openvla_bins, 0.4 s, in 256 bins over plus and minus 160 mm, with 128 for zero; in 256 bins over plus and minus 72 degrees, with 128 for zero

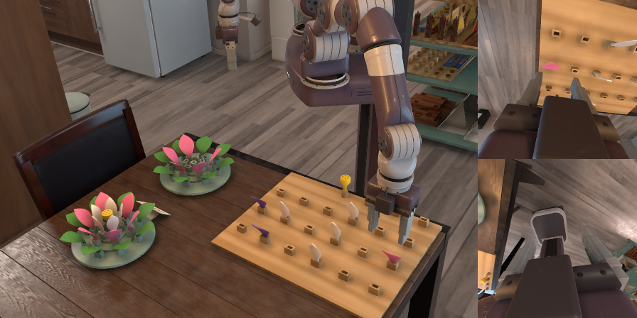R -21 -329 1733, 7 84 54, 1 -54 84, 94. L 317 152 1111, 6 83 56, -78 -31 55, 58. Base. Camera 872, -7 -84 -54

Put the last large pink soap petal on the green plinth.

128 128 128 128 128 128 255 134 139 129 128 128 128 156 128 128 128
